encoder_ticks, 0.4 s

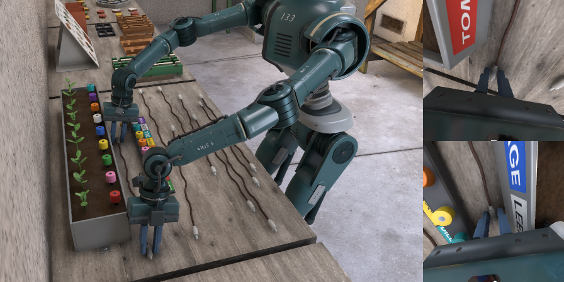R joints 79 8 -100 46 82 -65 -48, 630 -91 16, 20 0 -98, 98 -1 20, 19. L joints 78 36 -101 40 84 -62 -80, 630 443 17, 19 21 -96, -98 0 -20, 19. Torso joints 419. Base. Camera 729 1196 744, -27 -82 -51, -95 31 0
2946,2144,906,2573,2986,1307,1501,19,2940,2460,897,2500,2999,1348,1138,19,419,0,0,2048

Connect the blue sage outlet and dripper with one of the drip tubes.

2940,2138,906,2561,2985,1312,1496,0,2934,2448,897,2480,3000,1352,1132,0,419,0,0,2048
